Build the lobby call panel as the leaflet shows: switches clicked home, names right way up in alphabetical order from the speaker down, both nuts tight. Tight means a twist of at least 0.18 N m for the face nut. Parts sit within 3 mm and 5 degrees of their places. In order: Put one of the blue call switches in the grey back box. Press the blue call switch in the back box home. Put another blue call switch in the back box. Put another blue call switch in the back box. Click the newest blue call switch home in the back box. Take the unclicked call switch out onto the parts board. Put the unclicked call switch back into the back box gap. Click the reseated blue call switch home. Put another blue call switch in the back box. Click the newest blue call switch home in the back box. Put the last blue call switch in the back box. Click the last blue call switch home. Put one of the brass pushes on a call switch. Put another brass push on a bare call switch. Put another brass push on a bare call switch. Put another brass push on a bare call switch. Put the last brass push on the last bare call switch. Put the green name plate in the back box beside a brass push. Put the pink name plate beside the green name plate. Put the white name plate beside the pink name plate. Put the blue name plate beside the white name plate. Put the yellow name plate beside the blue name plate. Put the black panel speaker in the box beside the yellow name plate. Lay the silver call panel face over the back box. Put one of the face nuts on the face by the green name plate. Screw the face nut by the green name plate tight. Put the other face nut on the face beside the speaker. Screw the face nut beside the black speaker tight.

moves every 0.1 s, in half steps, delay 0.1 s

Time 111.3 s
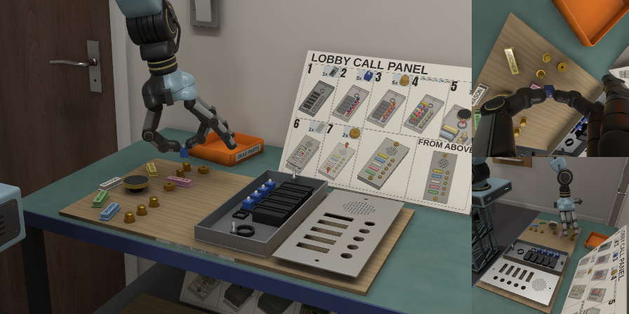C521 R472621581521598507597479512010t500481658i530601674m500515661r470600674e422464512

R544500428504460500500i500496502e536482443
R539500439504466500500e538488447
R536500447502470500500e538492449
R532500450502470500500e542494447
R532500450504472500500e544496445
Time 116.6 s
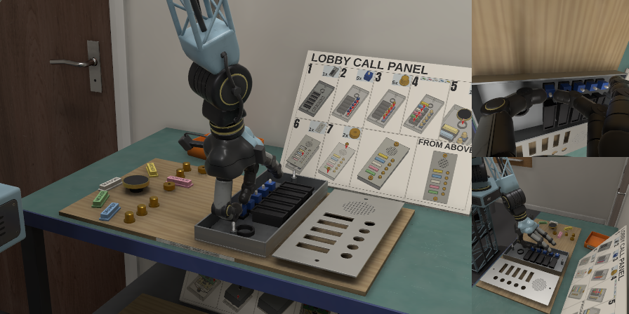C521 R500633534513595527543470585010t500481658i530612667m500515661r470612666e456465472

R500502500500508498500
R500502500500506500500
hold
hold
hold
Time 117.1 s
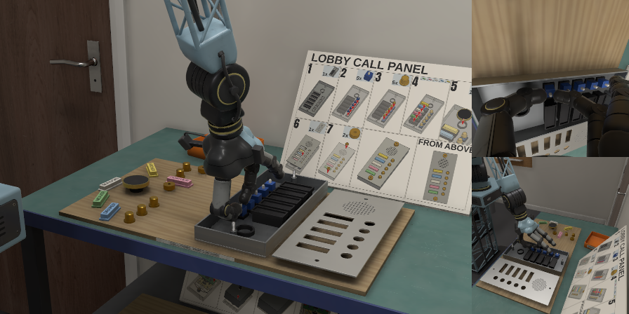C521 R500633534515595527546470583010t500482658i530612667m500515661r470612666e454465474

hold
Rt500503498i500503498m500494497r500503498
Rt500499500i500499500m500499500r500499500
Ri500499500m500501500r500499500
Ri500499501r500499501
Rt500498500m500501500
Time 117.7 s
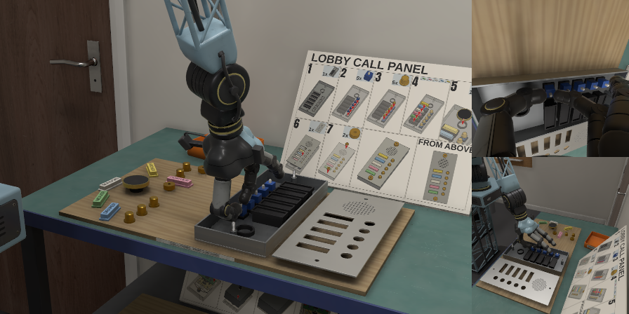C521 R500633534515595527546470583011t500481658i530613666m500516661r470612666e454465474

Rt500498500m500501500
Rt500498500m500502500
Rm500502500
Ri500504497r500504497
Ri500508494m500501499r500508494
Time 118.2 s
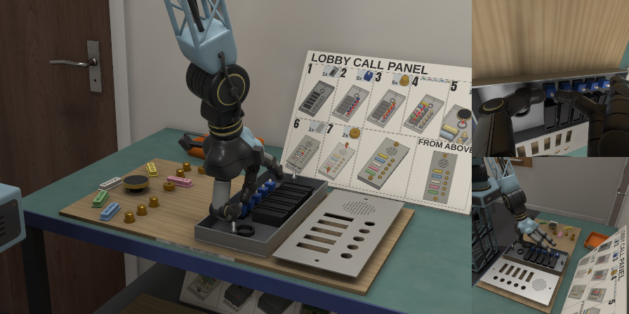C521 R500633534515595527546470583015t500479658i530613667m500518661r470612666e454465474

R500494502i500509493r500509493
R500488502i500508494r500508494
R503482506500498500500i500505496r500505496
R505476511i500503497r500503497
R511480521498498500500r500502499
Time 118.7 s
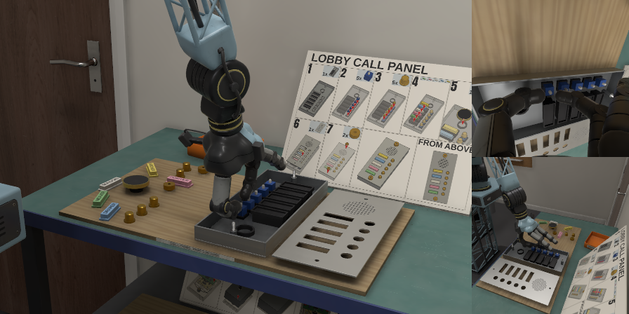C521 R501631534515595527546470583016t500479658i530622659m500519660r470622659e453464474

R516488532498498500500
R516496534498498502500i500501499
R513500527
R508504515500498500500
R503510506
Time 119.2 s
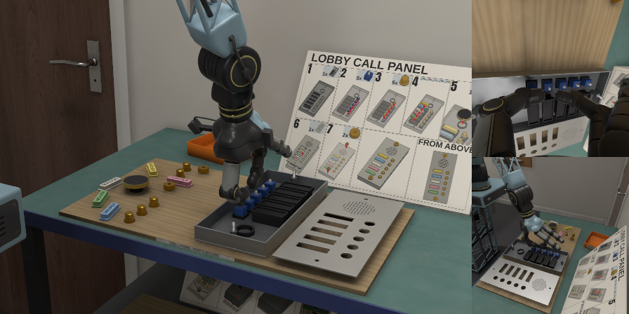C521 R504628541513596526545471585017t500479658i530624657m500519660r470625657e452464477

R502512502
R502514500
R500518500
R500520502
R500520502t500497503
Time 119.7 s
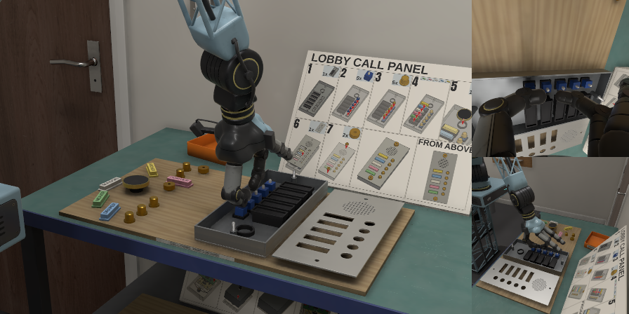C521 R505630542513596525544472585014t500481656i530624657m500519660r470625657e454466479

hold
Rt500496505
Rt500495506
Rt500494506
R500514504t500494506
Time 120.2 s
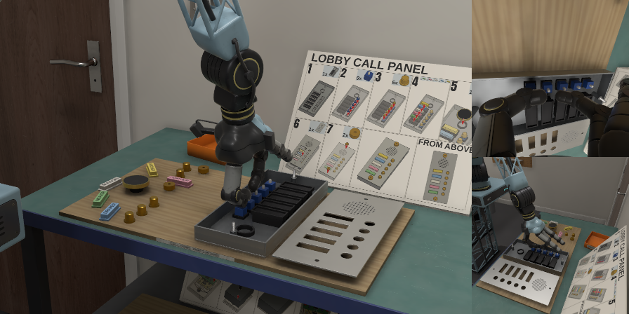C521 R505630542513596524544473586014t500482655i530624657m500519660r470625657e454466480

R500508502t500493506
R496498502506504497500t500493506
R490486503504510500500
R478480503502518500500e469480508
R468480504498528500500t500500499e451476526
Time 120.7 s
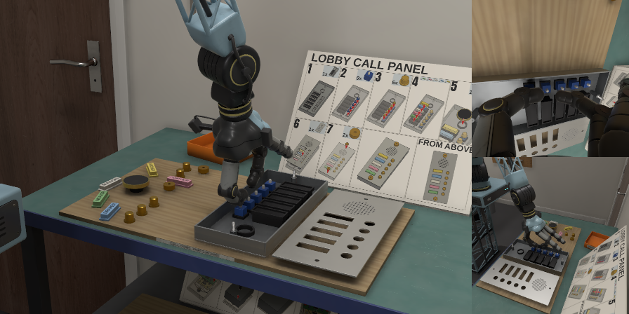C521 R504627542514596524549472583020t500476661i530624657m500519660r470625657e451464480

R461484507496536502500t500503497e440478539
R457488509496540502500t500504496e437482544
R455494507496542502500e439486547
R455498507496542502500e441490547
R455500507496542504500e445494543
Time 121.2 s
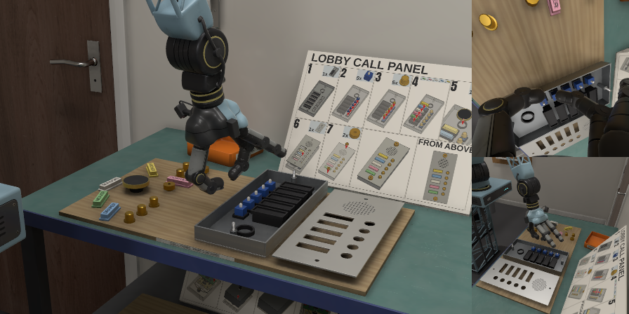C521 R494624544518597517573475564017t500478658i530624657m500519660r470625657e437459489

R453500508496542504500e450496538
R449498508496546504500e454496534
R445500508497552506500e454498534
R443500509497554506500e450500536
R439502509497558506500e446502539
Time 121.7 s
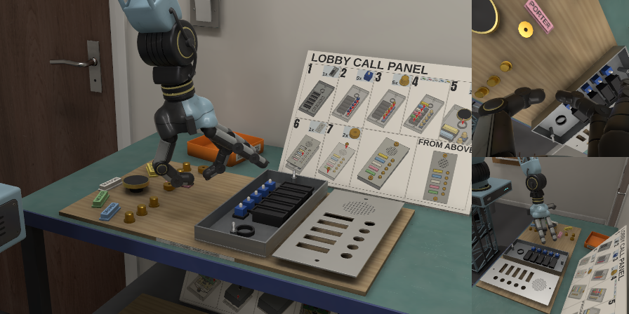C521 R479624546518598505596481522017t500479658i530624657m500519660r470625657e424458499

R429506512497568508500
R423510513499572510500
R433516510501562508500
R448522506501548506500
R468522504500530504500
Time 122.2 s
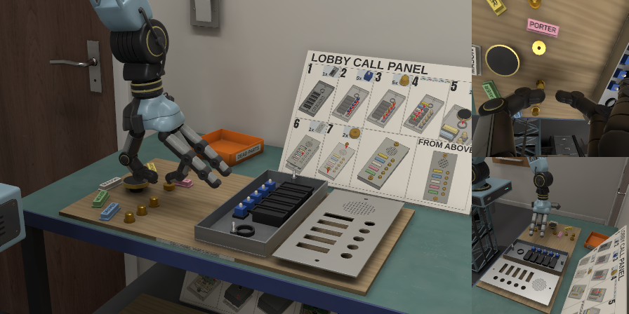C521 R460627549512599496592488463017t500479658i530624657m500519660r470625657e410459509

R486516502500514504500
R496506500
hold
hold
R500504498
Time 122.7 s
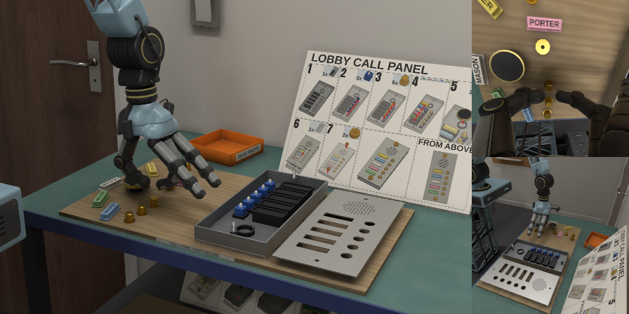C521 R457630550509599495588490454017t500479658i530624657m500519660r470625657e410460512

R500510496
R500516496
R500520496
R500520498
R500518500
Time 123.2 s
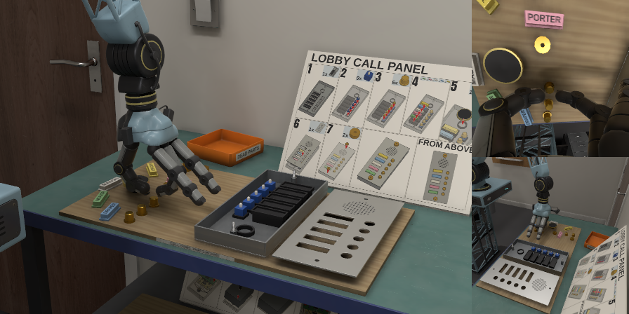C521 R457634549509599495588490454017t500479658i530624657m500519660r470625657e411462514

R500514500
R500510498
hold
hold
hold
Rt500503500m500497500
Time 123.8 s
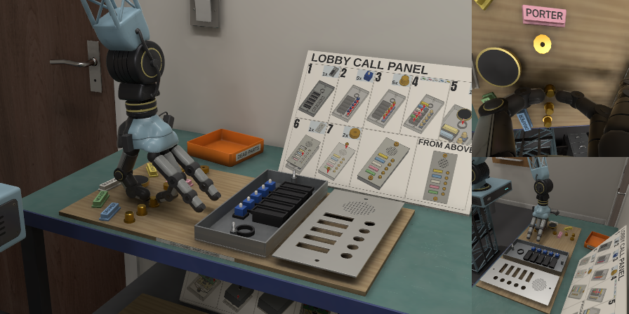C521 R457636549509599495588490454017t500479658i530624657m500519660r470625657e412464516

Rt500504500m500495500
Rt500504500
Rt500504500m500495500
Rt500500499m500498499
Rt500501498i500495504m500496497r500496503
R500498500i500493506m500496497r500493506
R500490502t500502499i500492506m500495498r500493506
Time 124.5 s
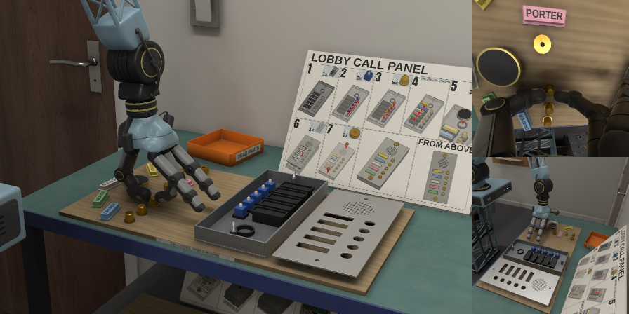C521 R457636549509599495588490454010t500482658i530622659m500515660r470622659e412464516

R508476503i500492506m500496499r500492506
R523462505i500492506r500492506
R546454513t500503499i500493505
R571454522i500493505r500493504
R590466528500500502500
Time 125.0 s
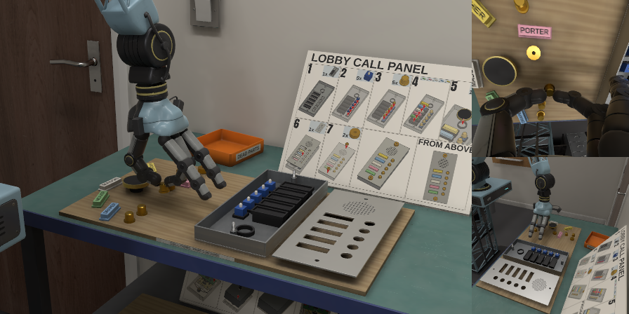C521 R464627551509599496588490454009t500482658i530611668m500514660r470612667e412461512

R604482532i500496503r500496502
R613494533r500497502
R615498535
R615498535502500502500i500500499e572540512
R615500533e574542510
